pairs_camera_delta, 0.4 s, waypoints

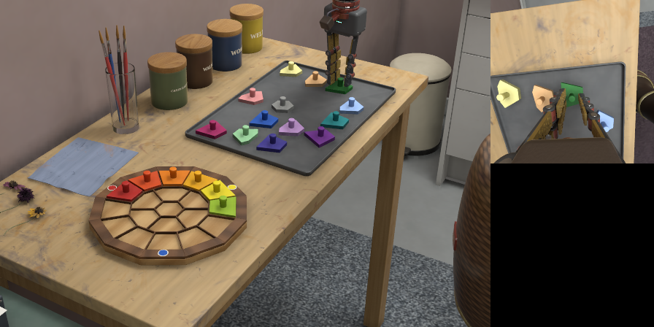R 236 -216 1907, 0 84 54, 81 31 -50, 27. Base. Camera 1721, 0 -85 -53

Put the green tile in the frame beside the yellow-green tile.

position x=+0 y=+2 z=+2 rotation rx=+0.1 ry=+0.0 rz=+0.1 grip=-27 | base forward=+0 left=+0 turn_left=+0.0
